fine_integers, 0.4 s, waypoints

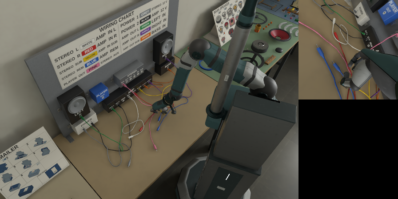R 74 491 42, 19 -9 -98, -22 97 -13, 11, tips 18 29 106, 18 66 108, 6 43 74. Base. Camera -839 200 1326, 59 24 -77, 37 -93 0
7403,49080,4192,-3488,29371,-1688,1059,1759,2878,10629,1782,6559,10756,598,4315,7410,0,0,0

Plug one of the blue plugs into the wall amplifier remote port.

6059,48703,305,-3141,29719,-1556,1075,1775,2830,10648,1784,6529,10744,597,4323,7430,-1,0,-2
